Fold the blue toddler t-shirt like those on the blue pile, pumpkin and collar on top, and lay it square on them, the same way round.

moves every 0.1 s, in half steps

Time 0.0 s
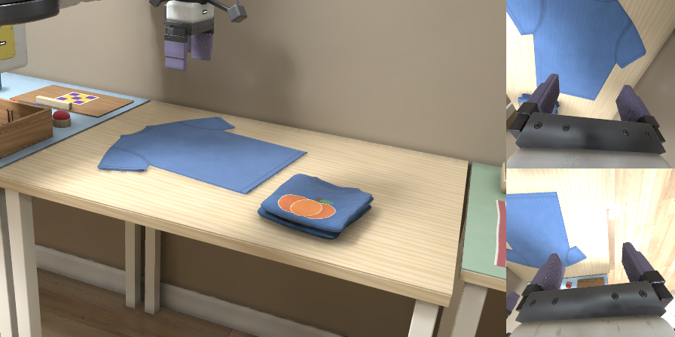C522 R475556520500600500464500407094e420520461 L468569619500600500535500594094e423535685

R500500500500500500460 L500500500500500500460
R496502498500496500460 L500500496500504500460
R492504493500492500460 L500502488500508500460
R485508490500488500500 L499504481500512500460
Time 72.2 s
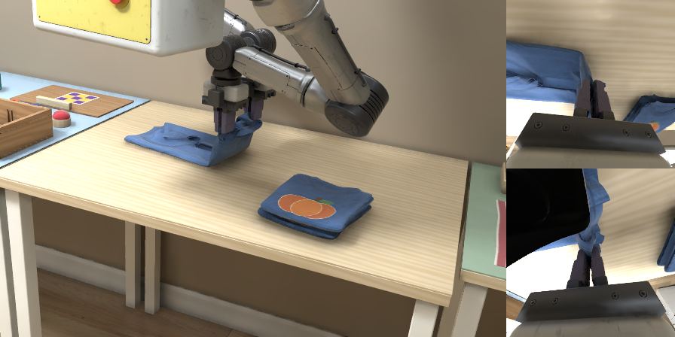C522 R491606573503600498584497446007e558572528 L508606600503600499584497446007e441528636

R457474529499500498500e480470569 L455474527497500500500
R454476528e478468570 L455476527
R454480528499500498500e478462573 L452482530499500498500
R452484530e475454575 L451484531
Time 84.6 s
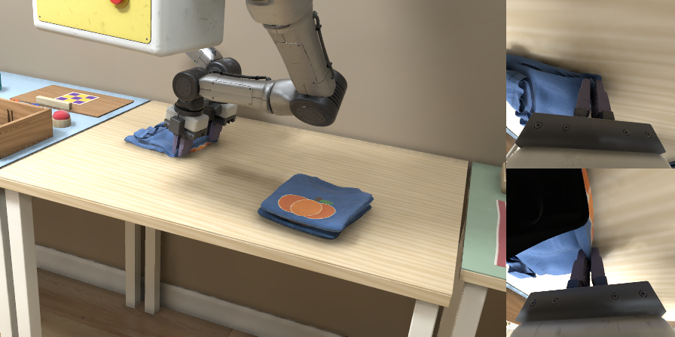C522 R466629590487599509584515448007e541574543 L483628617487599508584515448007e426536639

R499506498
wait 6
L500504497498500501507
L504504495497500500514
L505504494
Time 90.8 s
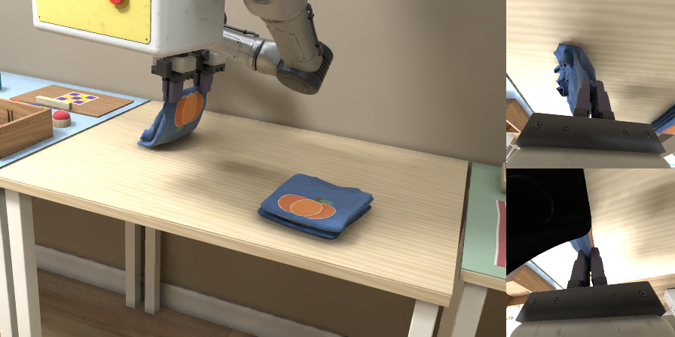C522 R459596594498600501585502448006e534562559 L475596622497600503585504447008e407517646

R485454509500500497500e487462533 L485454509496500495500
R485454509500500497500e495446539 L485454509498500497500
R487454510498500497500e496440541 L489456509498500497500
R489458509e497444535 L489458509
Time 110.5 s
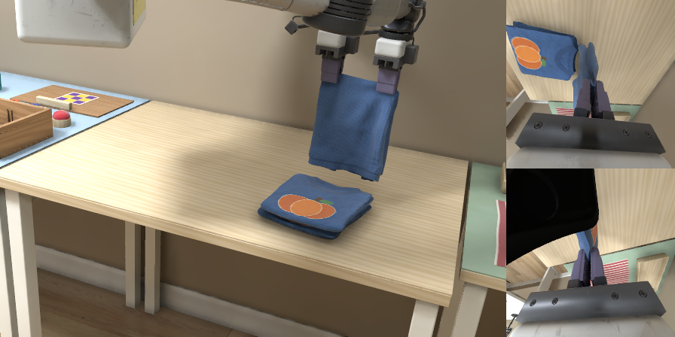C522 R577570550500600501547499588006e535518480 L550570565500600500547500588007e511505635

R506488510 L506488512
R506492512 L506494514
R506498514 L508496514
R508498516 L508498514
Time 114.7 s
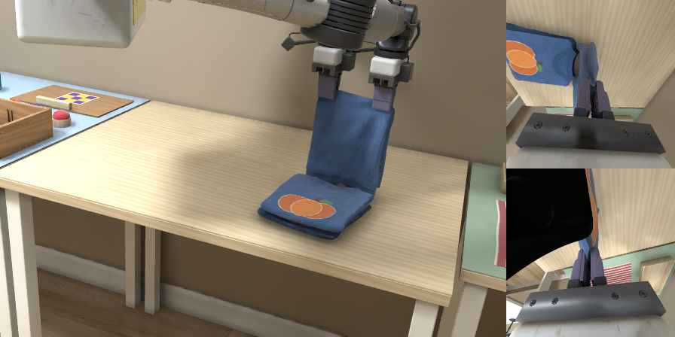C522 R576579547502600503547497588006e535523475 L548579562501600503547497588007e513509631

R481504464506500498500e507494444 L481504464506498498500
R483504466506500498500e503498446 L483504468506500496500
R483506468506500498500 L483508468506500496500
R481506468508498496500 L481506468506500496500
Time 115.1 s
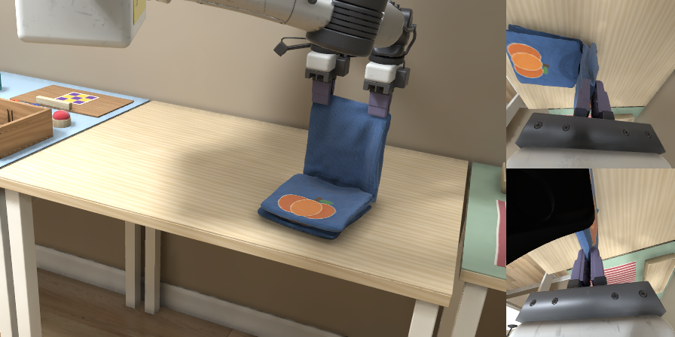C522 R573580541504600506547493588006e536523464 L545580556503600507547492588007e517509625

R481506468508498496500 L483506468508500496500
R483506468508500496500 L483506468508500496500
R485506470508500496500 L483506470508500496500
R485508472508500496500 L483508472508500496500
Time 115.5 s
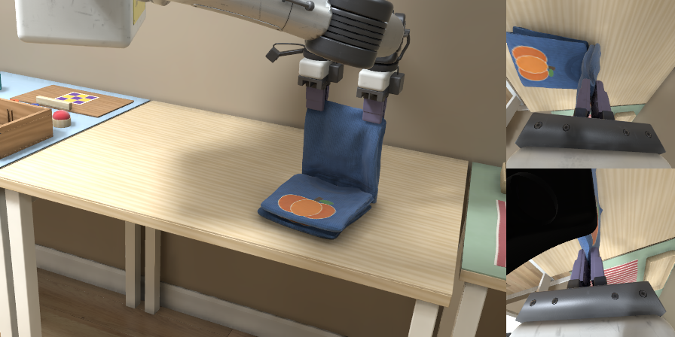C522 R569582533507599513547486587006e535524453 L541582549507599513547485587007e521510618

R485510474508500496500 L485510474508500496500
R487512476508500496500 L487512474508500496500
R487512476508500496500 L487512476508500496500
R487512478508500496500 L487512478508500496500
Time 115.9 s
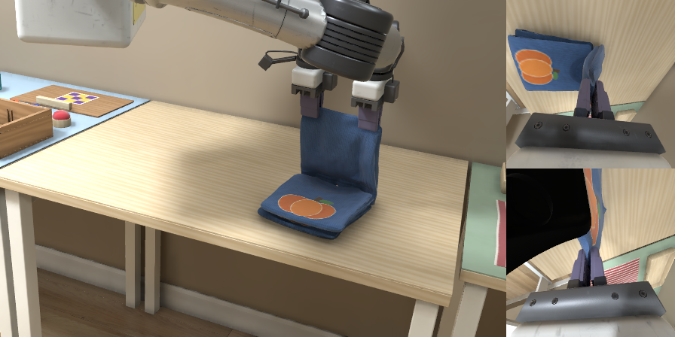C522 R566584528510598518546479586006e534527444 L538584543510598519546479586007e524511611

R490512480508498496500 L490512480508498496500
R490512482508498498500 L492512482508498496500
R492512484508500498500 L492512484506500496500
R492512486506500496500 L492510486506500496500
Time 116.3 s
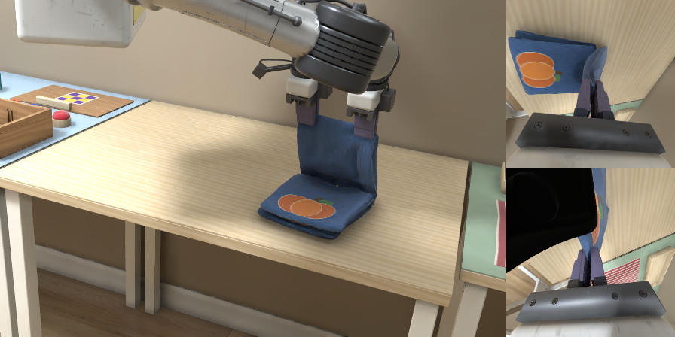C522 R564587524512596524545474585006e531529437 L536587539512596524545473585007e525513605

R494510486506500496500 L492510488506500498500
R494508488 L494508488506500498500
R496508490504500498500 L496508490504500498500
hold
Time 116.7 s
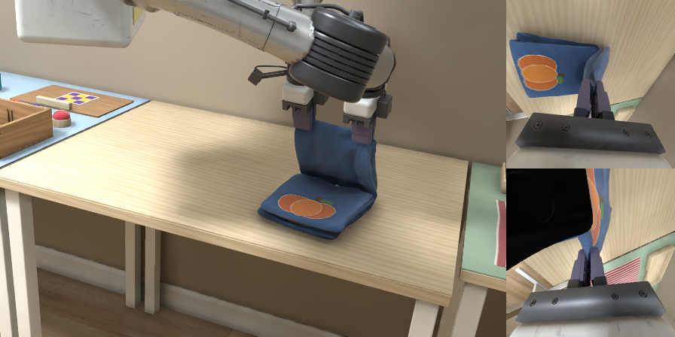C522 R562589522514595526545470584006e530531433 L534588537514595527545469584007e526514600

hold
hold
hold
hold
hold
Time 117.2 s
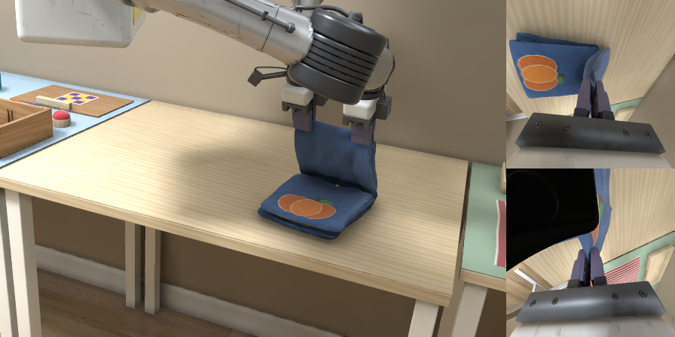C522 R562589522515595527545469584006e530531433 L534589537514595527545469584007e526514600

hold
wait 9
R498502498502500500500 L498502496502500498500
R496504494504500498500 L496506494504502496500
R494508490506500498500 L494508490504502496500
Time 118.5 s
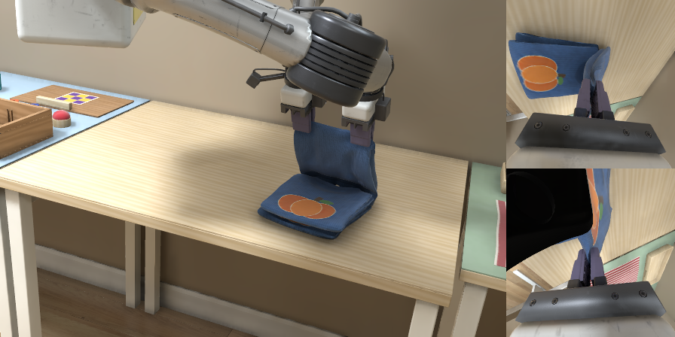C522 R562589521515595528545468583006e529531432 L534589536516594529545467583007e527514599

R494510488506500498500 L492510488504500498500
R494512488506500496500 L494512488506498498500
R492514488506500496500 L494514486508500496500
R492516486508500496500 L492514486508500496500
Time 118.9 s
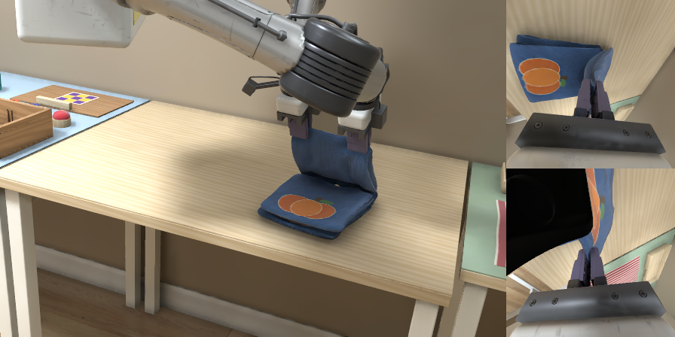C522 R560592519517593533544463582006e527533428 L532592533518593533544463582007e527516594

R492516484508500496500 L490516484508500496500
R490516482508500496500 L492518484508500496500
R490518480510500494500 L490518482510500494500
R490520480510500494500 L490520480510500494500
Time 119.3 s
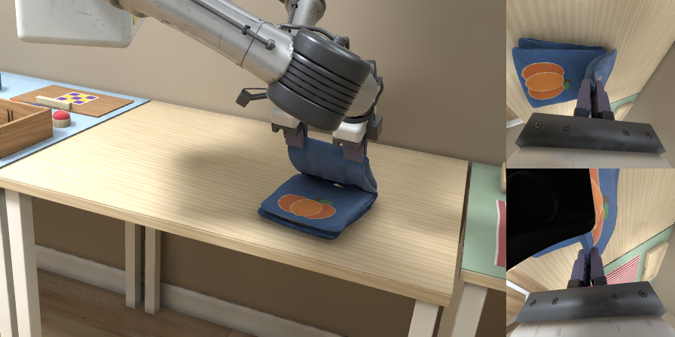C522 R558596515521590539542456579006e523536422 L530596530521590539542456579007e528519587

R490522480510500496500 L489520478510500494500e501508456
R490522480510500496500 L490522480510500494500
R490522480510500494500 L490522480510500494500
R489522478512500494500 L487524478510500496500
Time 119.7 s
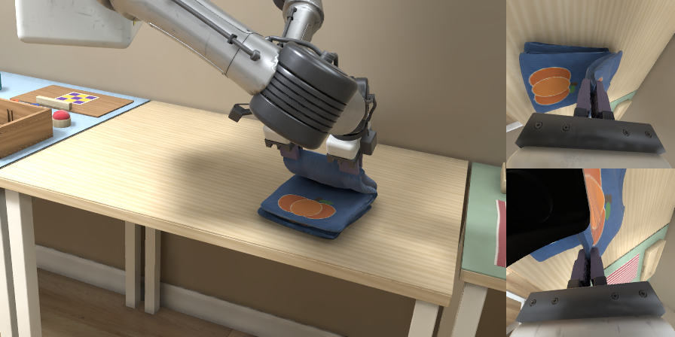C522 R556600511524586545541449576006e518540416 L528601525524586545541449576007e528522577

R487524478512500494500 L487522478510500494500
R489524478510500494500 L487524478510500494500
R488524480510500494500 L488524480512500494500
R490526480510500494500 L490524482512500494500
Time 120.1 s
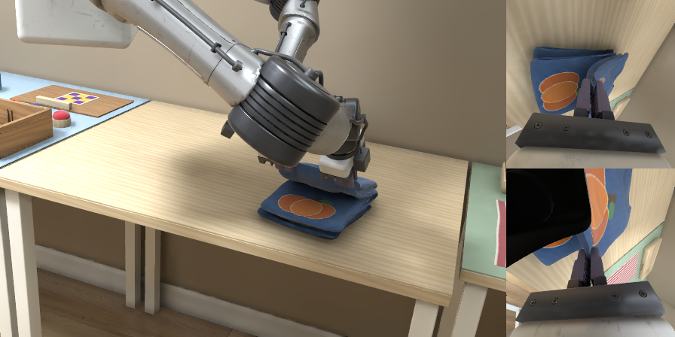C522 R554605506527581551538442572006e513543411 L526606521528581552538441571007e526527568

R490524480510500494500 L490524480510500496500
R490524480510500496500 L490524480510500496500
R490522482510500496500 L490522482510500496500
R490522482510500496500 L490520482508500494500
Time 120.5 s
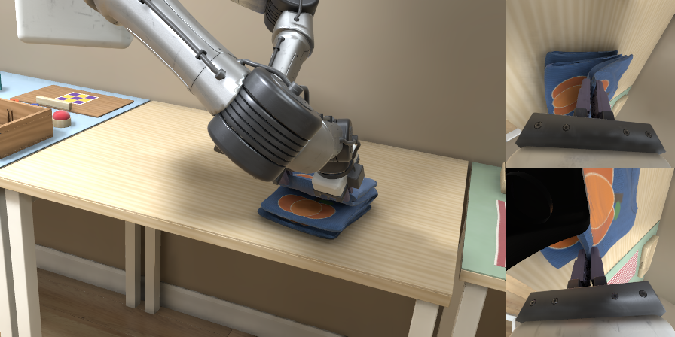C522 R552610503530577556537437568006e508546406 L524610518530577557537436568007e523532560

R490522482510500494500 L492520482508500494500
R492520484508500496500 L492520484508500496500
R492518484508500496500 L492518484508500496500
R494516486506500496500 L492516486506500496500
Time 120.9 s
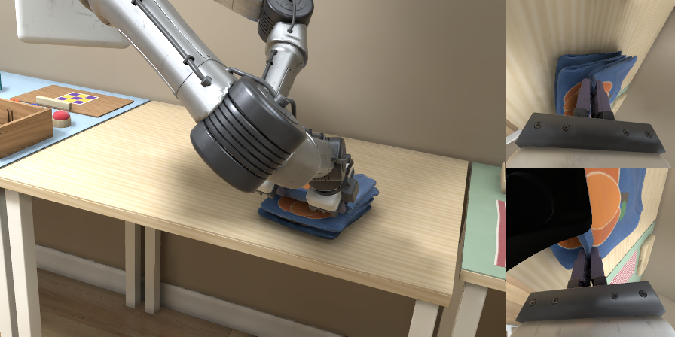C522 R550614499532573561535431564006e503549403 L522614514532572561534431564007e520536553

R494516486506500496500 L494516486506500496500
R494514488506500498500 L494514488506500498500
R494512490506500498500 L496512490504502498500
R496510492504500498500 L496510492504500498500e488522494
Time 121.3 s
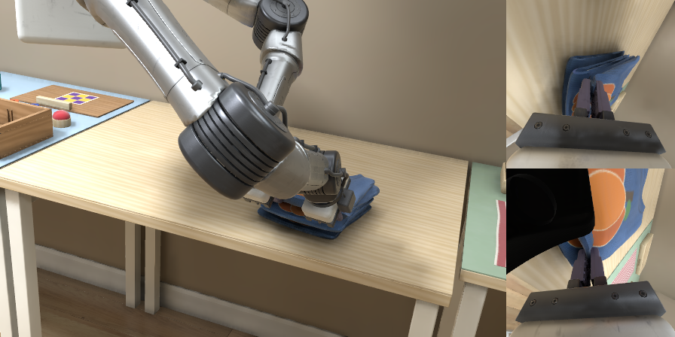C522 R549617497534569564533428561006e500550401 L521617511535569563533428561007e518539549

R496508494502500498500 L496508494504500498500e488526498
R496506494 L496506496
R498504496500500500500
hold
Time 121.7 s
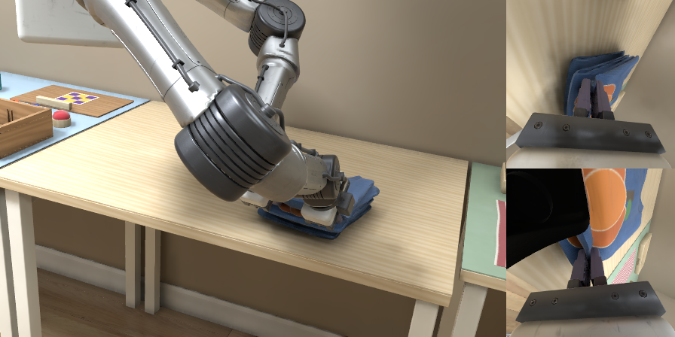C522 R548618496535568565532427560006e499551401 L520618511535568565532426560007e516543549

R498504498
hold
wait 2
R496502496 L496500498
R492502494 L494498496
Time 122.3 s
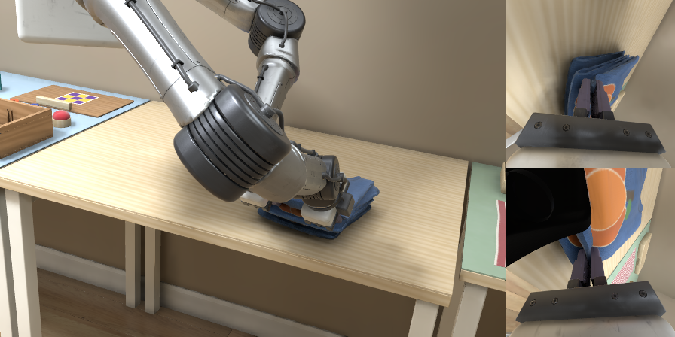C522 R548618496535568565532426560006e499551401 L520618511535568565532426560007e516543548

R490502492 L492500494
R492504492 L492500494
R492504494 L492500494
hold
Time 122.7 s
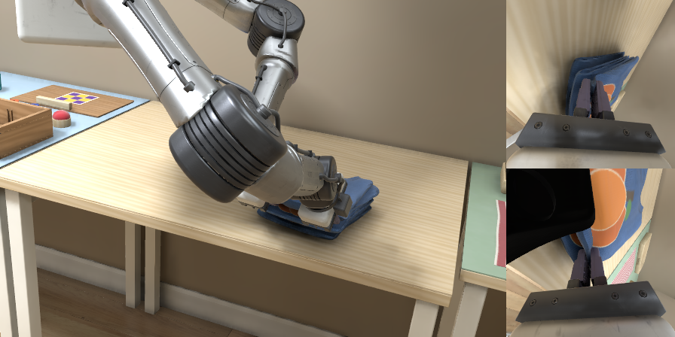C522 R547618495535568565532426560006e497550400 L519618510535568565532427560007e516543548

hold
R496504498
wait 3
R496502500498500502515 L498500502498498502514
R496500502496500502500 L498498502
R496498504 L500496504
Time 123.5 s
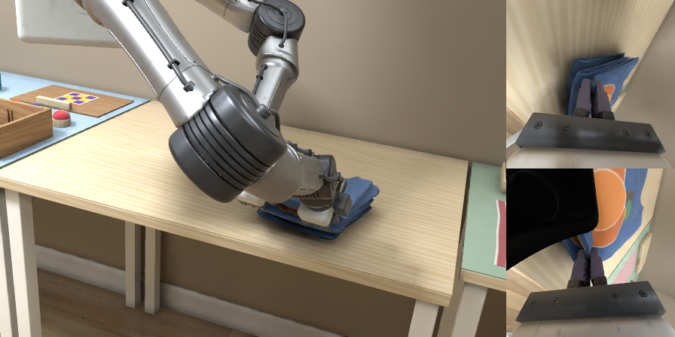C522 R547617495535568564532427560010e498550399 L519618510534569564532427561007e516543548

R498498502 L500494504
hold
R498500500
R496498498498500502500 L498496496498500500500
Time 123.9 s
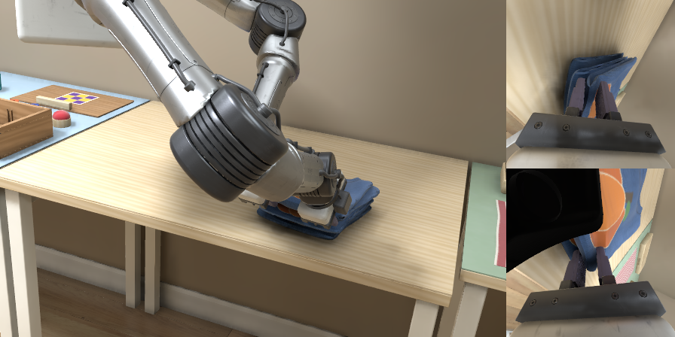C522 R547617495534569564533428561021e498550400 L519617510534569564532427561021e516542549

R494494492496500502500 L496494492496500502500
R494490488494500504500 L494490488494500502500
R494488484492500504500 L492488484492500504500
R492486482490500504500 L490488482490500506500
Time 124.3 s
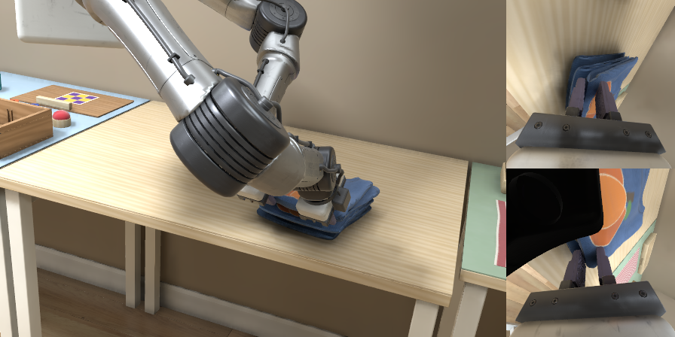C522 R546616493533572561534430563021e498548398 L518615508533571562533430563021e517541549

R490486482488500506500 L490488482488500506500
R490484482486500508500 L490484480486500506500
R492482482484500510500 L490482482484500508500
R494478482482500510500 L490478484482500510500
